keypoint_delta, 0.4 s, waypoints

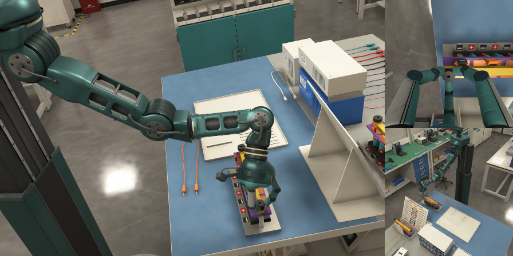R 52 760 690, 0 100 0, 43 0 90, 22, tips 0 -19 152, 16 9 152, -18 10 152. Base. Camera 880, -10 57 82, 98 18 0

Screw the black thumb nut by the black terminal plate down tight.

R500499498495500498506500502t500497500i502501500m497501500 B500500500
